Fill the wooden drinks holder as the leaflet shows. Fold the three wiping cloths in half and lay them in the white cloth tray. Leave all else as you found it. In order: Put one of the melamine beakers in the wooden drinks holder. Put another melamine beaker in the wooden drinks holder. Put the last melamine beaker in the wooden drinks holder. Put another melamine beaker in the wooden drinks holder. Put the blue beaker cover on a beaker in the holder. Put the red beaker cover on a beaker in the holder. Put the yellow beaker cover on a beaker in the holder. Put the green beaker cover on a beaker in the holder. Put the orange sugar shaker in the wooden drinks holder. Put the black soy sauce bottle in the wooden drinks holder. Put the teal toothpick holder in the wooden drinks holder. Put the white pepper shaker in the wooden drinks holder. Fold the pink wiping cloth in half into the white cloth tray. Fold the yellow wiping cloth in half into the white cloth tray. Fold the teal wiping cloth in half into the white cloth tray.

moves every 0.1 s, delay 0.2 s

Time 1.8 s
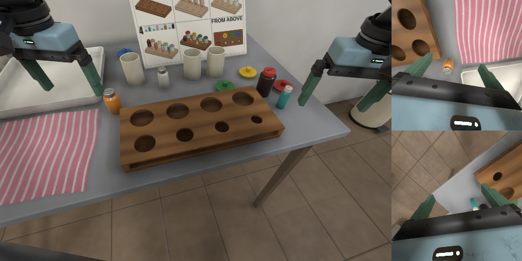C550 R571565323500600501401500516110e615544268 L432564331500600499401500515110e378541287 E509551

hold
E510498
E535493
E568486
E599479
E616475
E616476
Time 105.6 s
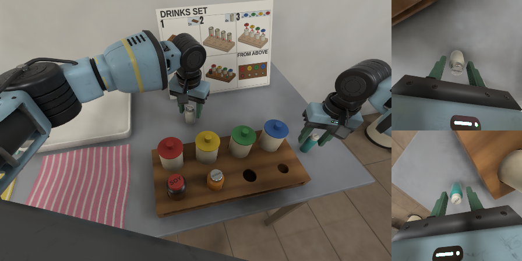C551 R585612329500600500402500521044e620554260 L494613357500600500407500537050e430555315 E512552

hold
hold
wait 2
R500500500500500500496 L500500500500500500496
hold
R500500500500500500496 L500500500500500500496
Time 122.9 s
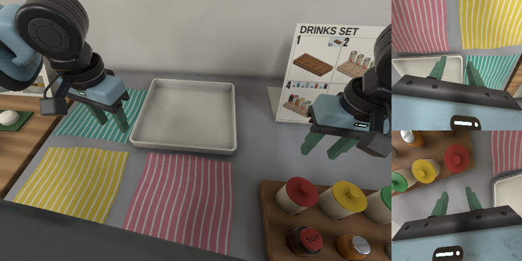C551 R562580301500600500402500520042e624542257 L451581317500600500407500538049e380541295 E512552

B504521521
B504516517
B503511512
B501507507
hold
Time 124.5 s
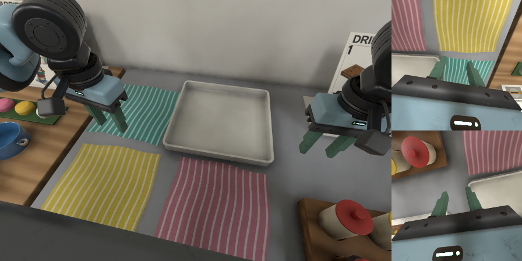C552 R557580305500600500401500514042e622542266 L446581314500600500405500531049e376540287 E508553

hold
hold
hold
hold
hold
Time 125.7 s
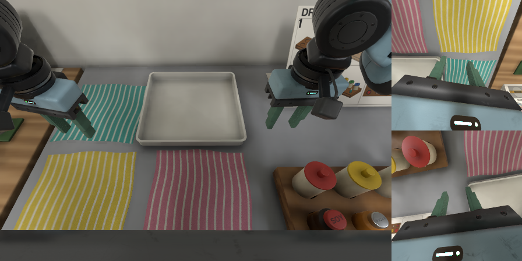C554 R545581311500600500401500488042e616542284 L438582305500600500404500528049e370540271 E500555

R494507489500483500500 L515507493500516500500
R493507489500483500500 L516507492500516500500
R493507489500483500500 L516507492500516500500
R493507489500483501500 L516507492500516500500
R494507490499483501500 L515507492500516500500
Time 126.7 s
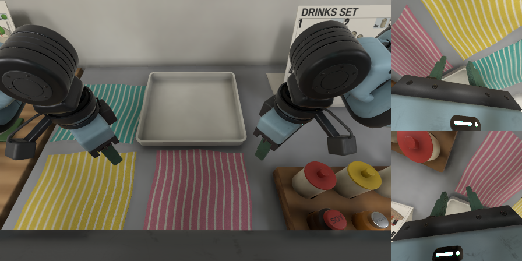C554 R538588300500600500426500433045e613546286 L454589296500600500435500576049e380545281 E500555

R493508490500483500500 L515507492500516500500
R493507490500483500500 L516508492500516500500
R493507489500483500500 L516508492500516500500
R494507489500483500500 L516507492500516500500
R494507489500483501500 L515507492500516500500
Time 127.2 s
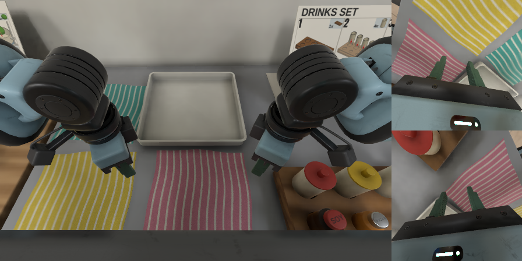C554 R534593294500600500455500411048e610549287 L463594292500600500464500593049e386547287 E500555

R494507489500484501500 L515507492500516500500
R493507489500484500503 L515507492500516500500
R493508490500483500500 L515508492500515500500
R494510490499484500500 L514510493500514500500
R495517490499487500500 L512517493500512500500
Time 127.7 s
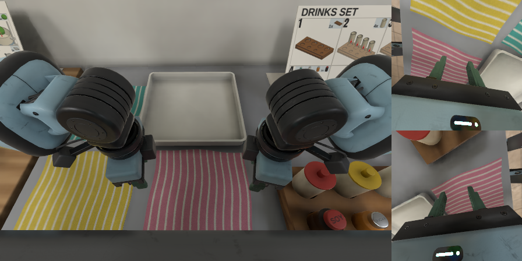C554 R531596288500600500482500402051e607552289 L471597288500600500490500600049e395550292 E500555

R496525492500491500500e497511500 L508526493500508500500
R498533494 L504534495501504500500e503517498
R500537495 L501537496e500517496
R501530496 L500529497
R500519498 L500519498500500500500
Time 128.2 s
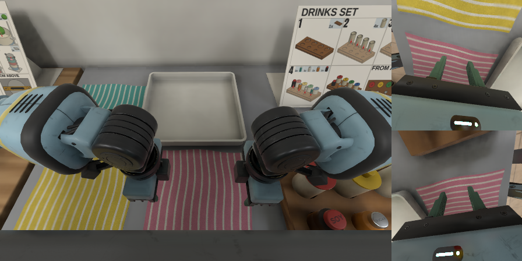C554 R529611284500600500496500400051e606559288 L475612285500600500504500600049e398558292 E500555

R500508499 L500509499
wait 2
R500500500
R500501500 L500500500
R499505502500499500500 L500504499
R499509503500498501500 L500508498500499500500
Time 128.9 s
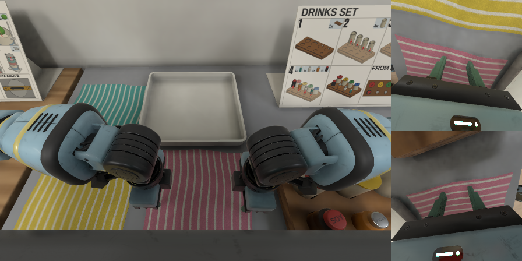C554 R529616284500600500496500400051e606562287 L474617284500600500504500600049e398561291 E500555

L500506498
R501502501
L500500500
R500500500
hold
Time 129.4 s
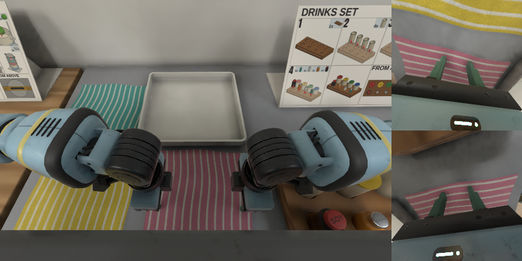C554 R529619285499600500498500400051e607563286 L474620283500600500503500600049e398563291 E500555

R500501500 L499501500
R500502500 L500502500
R500503500 L500503500
R500503500 L500503500
R500503500 L500503500
R500503500500500500497 L500503500
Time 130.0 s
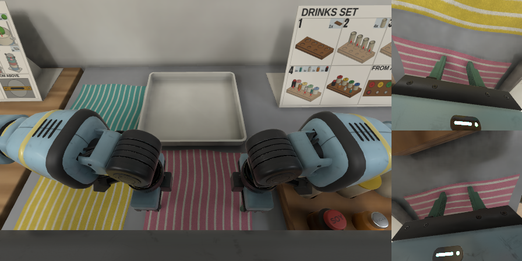C554 R529620285499600500498500400051e607564286 L474620284500600500503500600049e398563291 E500555

hold
hold
R500503499
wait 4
R500503499499500500496 L500503500500500500495
L500502500
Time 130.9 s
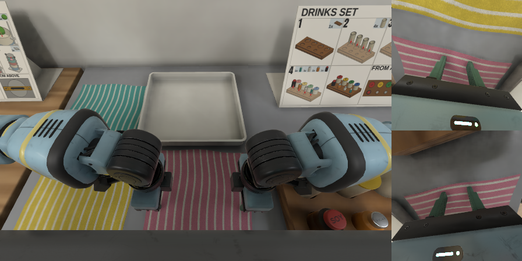C554 R529620285500600501498501400048e606564286 L474621284500600500503500600049e398563291 E500555

R500503499499500500496
hold
R500502499499500500493 L500503501501500499494
hold
R500503499500500500490
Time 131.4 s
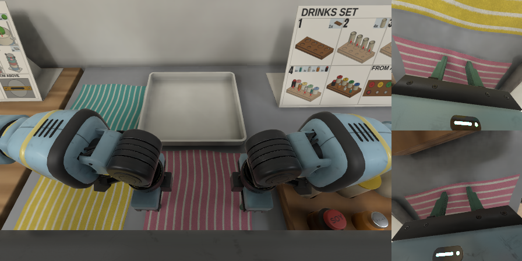C554 R529620285500600500498500400038e606564287 L474621283500600500503500600038e398563291 E500555

L500502501
R500503500499500500504 L500502501500500500495
hold
hold
L500503501
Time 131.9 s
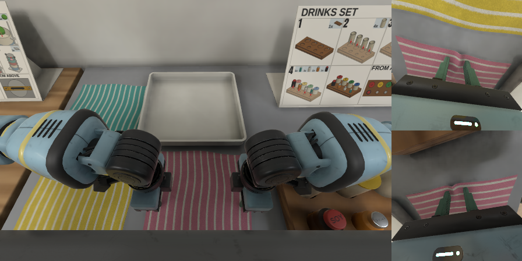C554 R529620285500600500498500400034e606564287 L474621283500600499503501600034e398563291 E500555

R500503500500500500494 L500503501501500500494
hold
hold
L500502502500500500500
R501503500499500500494 L500502502500500500495
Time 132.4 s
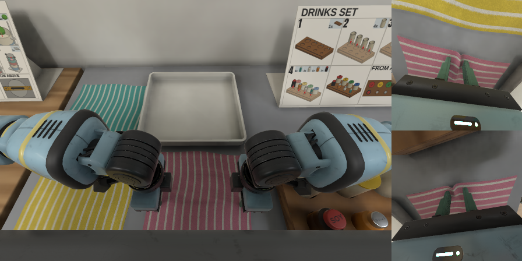C554 R529620285500600501498501400029e606564287 L474621283500600500503500600028e398563291 E500555

hold
L500503501
hold
R501502500500500500495 L500503501500500500494
R501503500
L500502501
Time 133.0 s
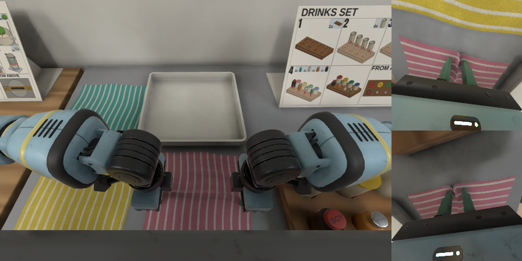C554 R529620285500600500498500400019e606564287 L474621284500600499503501600019e398563291 E500555

hold
R500503499499500500494 L500503500501500500495
hold
hold
hold
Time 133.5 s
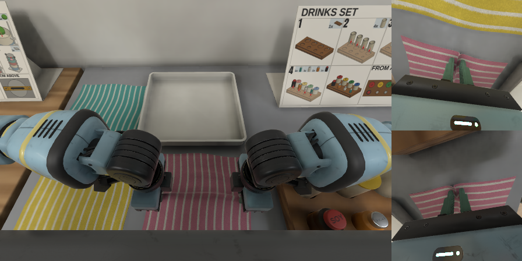C554 R529620285499600500498500400014e606564286 L474621284500600500503500600014e398563291 E500555

R501503499500500500496 L500502500500500500496
hold
L499503501
hold
R501503499499500499497 L499502501500500500497
L499503501500500500497
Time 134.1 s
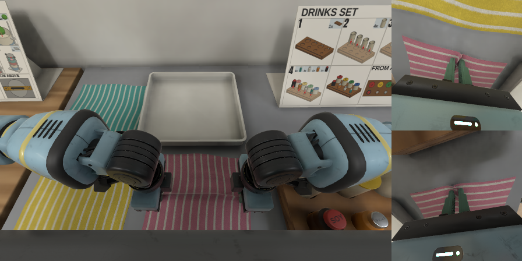C554 R529620285499600501498501400005e606564286 L474621284500600500503500600005e398563291 E500555

hold
hold
R500503499499500500497 L500502500500500500497
hold
L499503499
hold
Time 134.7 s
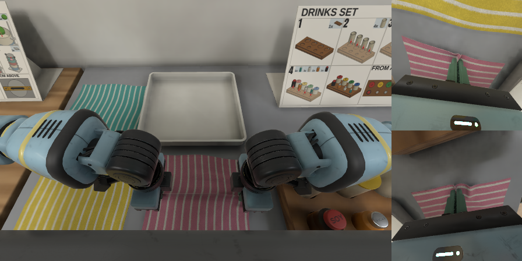C554 R529620285499600500498500400002e606564286 L474621284501600501503499600002e398563291 E500555

hold
R501503499500500500504 L500503499499500500504
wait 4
R501501499 L499500499
R501497499 L499496499
R501491500 L500490499
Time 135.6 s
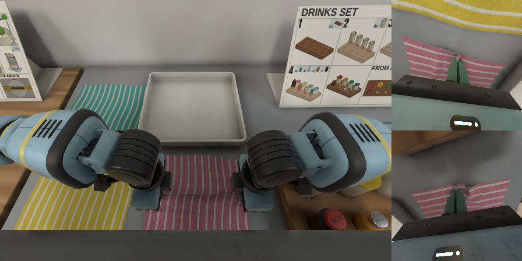C554 R529619284499600500498500400002e607564286 L474620284501600500503500600002e398563290 E500555

R500484501 L500484500500499501500
R500480500499500499500 L500480500
R500478500 L500478500
R501476501 L500476500
R501476500 L500476500
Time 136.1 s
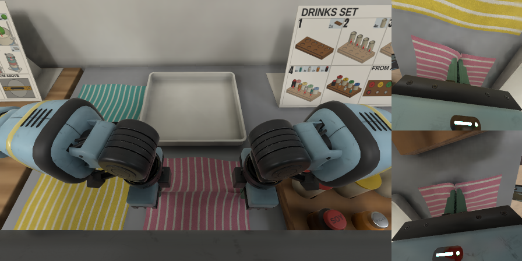C554 R529611285500600500498500400002e606560288 L474611284500600500502500600002e398559292 E500555

R500477500 L500476500
R500477500500500499500 L500476500
R500477501 L500477500
R500477501 L499477501
R500477504 L499476504
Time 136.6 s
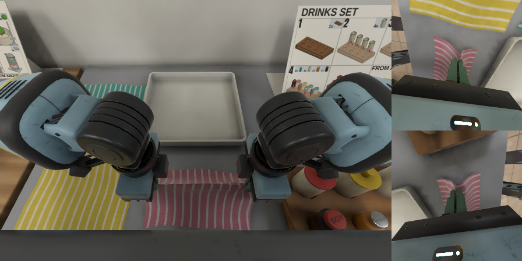C554 R529598285500600500498500400002e605552290 L474598284500600500502500600002e399552294 E500555

R499477508 L499477508500499501500e500482502
R498477514501500499500 L499477513501499501500
R498478519502500499500 L498477518502499500500
R498481523502499500500e497482503 L497480522502499500500
R497483526502499500500e499475502 L497483524502500500500
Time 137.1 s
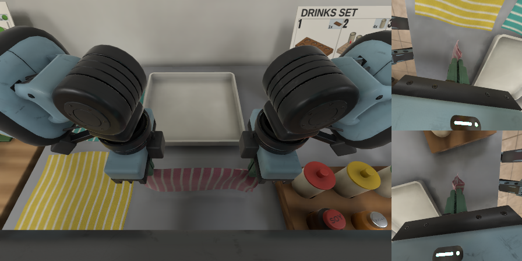C554 R528585290501600501498501400002e604545292 L474586289500600501501499600002e399543295 E500555

R497488529503500500500e499479501 L496487527503500500500
R497492531504500500500 L496491529504499500500
R496497532504500500500 L496497531505499500500
R496499533505500500500 L496499533505500500500
R496501533505499500500 L496499533505500500500
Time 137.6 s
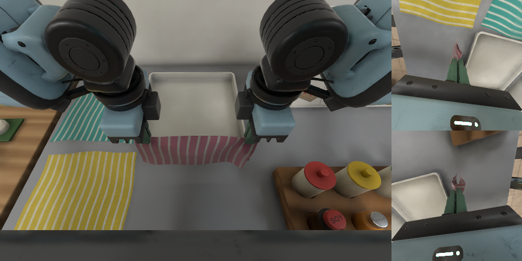C554 R526579308501600507499507400002e602537293 L472579306500600508500492600002e397540294 E500555

R496501533505499500500 L496499533505500500500
R496500533505500500500 L495500532505500500500
R497500534505500500500 L495500532504499501500
R496501534505499500500 L496500533504499501500e504496502
R496501533505499500500 L496500533505500500500e502496501
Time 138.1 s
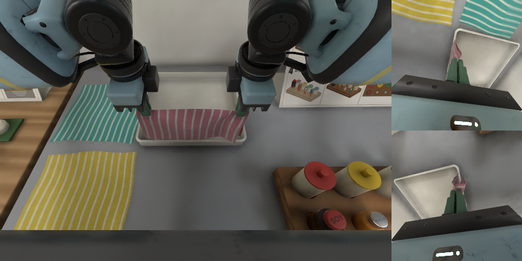C554 R524579327500599515500515401002e597537296 L470579324499599515499485599002e398540294 E500555

R497501533505500500500 L496500533505500500500
R498502534505500500500 L497501533505499500500
R499504534505500500500e490498504 L498503533505500500500
R500505533505500500500 L499505533505500500500
R500505534505500500500 L499505533506500500500
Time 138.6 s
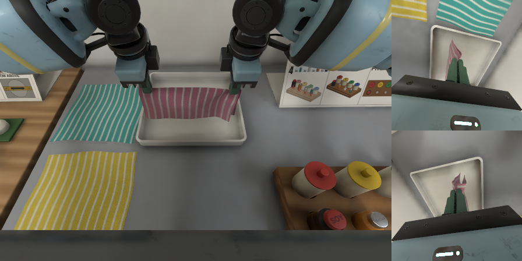C554 R523580343500598522501522402002e592537298 L468580341500597522499478597002e401539296 E500555

R500506533505500500500 L499504533506500501500
R500506533505500500500 L500504533505500501500
R500506533506500500500 L500505533505500500500
R500505534506500500500 L499505534505500500500e511499504
R500505534505500500500 L499504534506500500500
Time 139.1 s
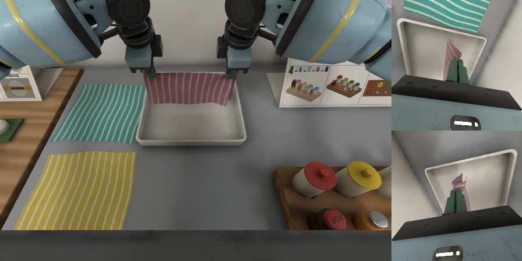C554 R523582361500595531501531405002e585539300 L468583359499595531499469595002e407541298 E500555

R500505534505500500500 L500503533506500500500
R500505533505500500500 L500504532505500500500
R500505530505500500500 L499504530505500500500
R500505525505501500500 L499504525504500500500
R500503518 L500502518503500500500
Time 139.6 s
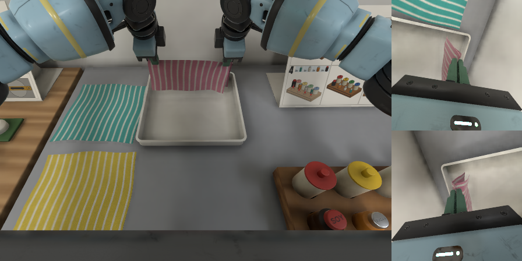C554 R523585380500592539501539408002e576541302 L468585378499592540499460592002e415541301 E500555

R501501511502500499500 L500501511
R501500505 L500501505
L500500501501499500500
hold
L499500500
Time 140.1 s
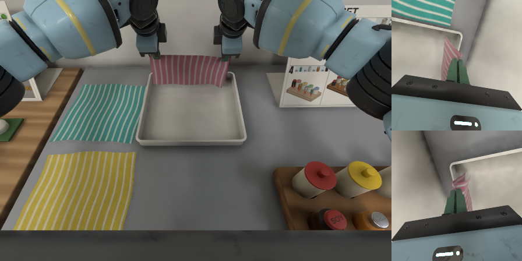C554 R523585385501591541501541409002e572541303 L468586382500591542499458591002e418542301 E500555

R500501500
hold
hold
hold
hold
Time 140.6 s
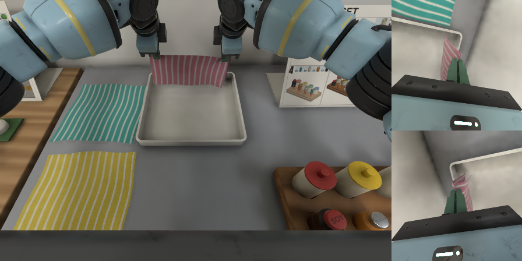C554 R523586385501591541501541409002e572541303 L468586382499591542499458591002e418542301 E500555

hold
hold
R501500503 L500500503
R501500507 L500500507
R501500513501500501500 L500501512
R500500517 L501501517
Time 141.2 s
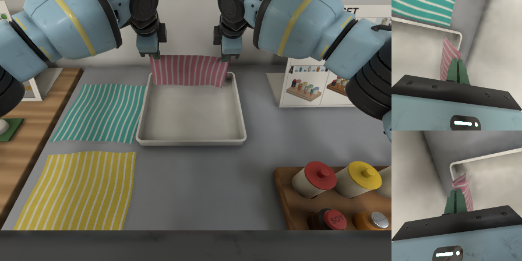C554 R523586386501591541501541409002e570541303 L468586383499591542499458591002e419542302 E500555

R501501519 L501502519
R501502518 L501502519501501501500
R500504513 L501505514
R500507507501500500500 L500507507501500500500
R500510499 L500511499
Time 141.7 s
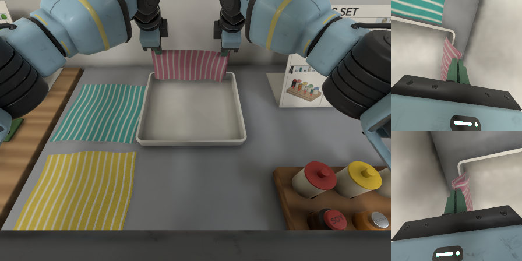C554 R523586394499591542501542409002e559541303 L468587392499591542500458591002e430541303 E500555

R501512494 L500512494
R501513490501500500500 L501512490501500500500
R500512487 L500512488501500500500e482504497
R500512485501500500500 L500513486501500500500
R500512485501500500500 L500512486501500500500
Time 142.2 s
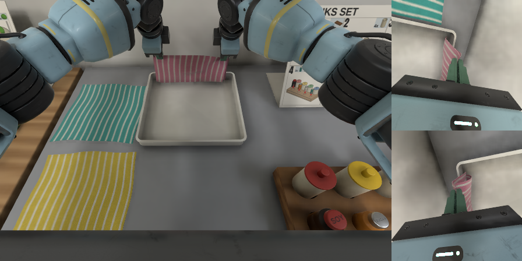C554 R523592392499590543501543410002e566545303 L468593390499590543499457590002e425545302 E500555

R501512485501500500500 L500512486501500500500
R500512485501500500500e516505498 L500511486502500500500
R500512486501500500500e515504497 L500512485
R500511486501500500500e514504497 L500512486501500500500
R500512485501500500500 L500512486501500500500
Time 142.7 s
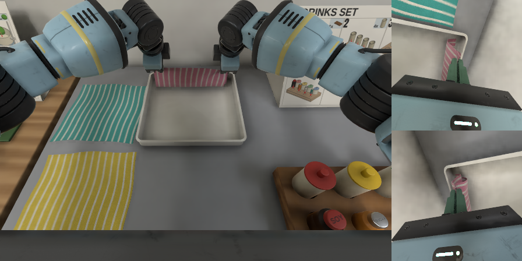C554 R523599384499589545501545411002e576549302 L468600382499589546499454589002e416549300 E500555

R501512486502500500500 L500513486501500500500
R500512486502500500500 L500512487502500500500
R500513486502500500500 L500512487502500500500
R500513487502500500500 L500513487502500500500
R501512487502500500500 L500513487502500500500
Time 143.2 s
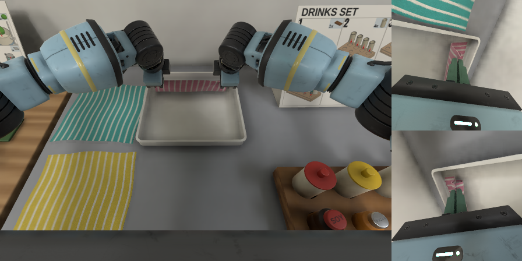C554 R523606376499588548501548412002e583553300 L468606374499588548499452588002e410553298 E500555

R500512486502500500500 L500513487502500500500
R500512486502500500500 L500513486502500500500
R500513487502500500500 L500512487502500500500
R501512488 L500511489502500500500
R500508491501500500500 L500509491
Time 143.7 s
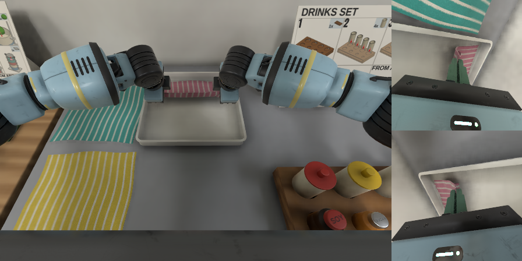C554 R523613368499585552501552415002e588557297 L469614366499585552499448585002e406557296 E500555

R500505495 L500505494
R500503497
L500501499
hold
hold
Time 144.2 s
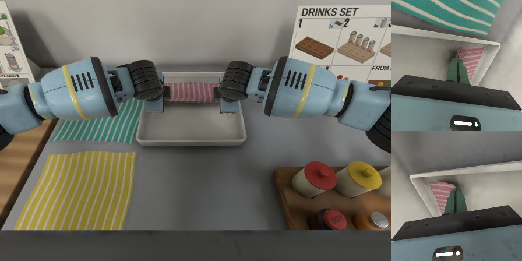C554 R523616365499585553501553415002e589558297 L469616363499585553499447585002e404559295 E500555

R501499500501500500514 L499500500501500500515
R501499499501500500520 L500499499501501500520
R501499498 L500499498
R500498498 L500499498
hold
hold
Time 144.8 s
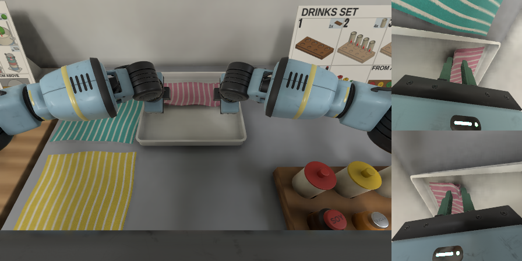C554 R524615365499584553501553416022e590558296 L468616362500585553500447585022e403559294 E500555

hold
R500499498 L500498498e500495501
R500496495 L500496496
R500493493 L501492493
R500490491500500499503 L501490491500499500503
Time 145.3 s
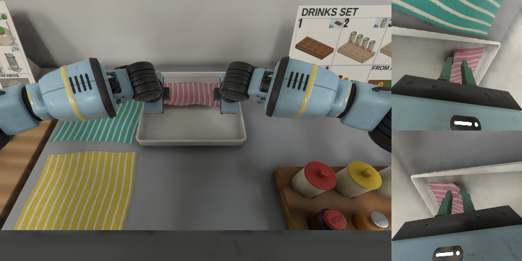C554 R523615364499584553501553416022e590558296 L468616362500585553500447585022e403558294 E500555

R500488489e504490501 L501488490
R500488488499500500500 L500488488500500500505
R500488486498500500500 L500488485498500500500
R499487483496500500505 L499487483496500500508
R498486477493500500500 L499486477493500500500
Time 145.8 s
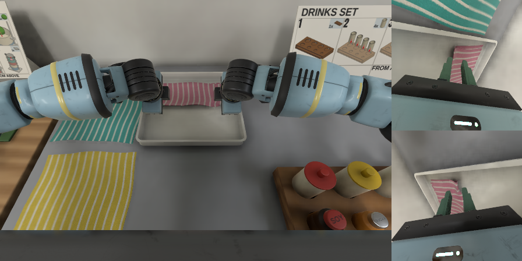C554 R524609358500585553501553415025e593554296 L469610356500585553499447585022e400555294 E500555

R497485470490500500504 L498486470491500500504
R497485466489500499500 L497486466489500500500
R497485465488500499504 L496485465487500500505e493488498
R497485465487500500500 L496485464487499500500e493487498
R497484465487501500504 L497485464487499500503
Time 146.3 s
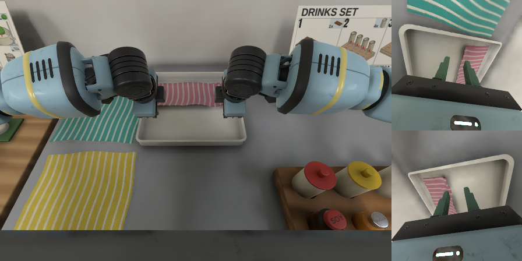C554 R522600341500593537501537407038e595550296 L467601339500593537499463593039e396550292 E500555

R496485465487500499500 L497486465487500500500
R496486468488500500500 L497487468488500500500
R497489476491500500500 L498490476491500500500
R499493485494500500500e499494501 L499493485494500500500
R499497493 L499497493
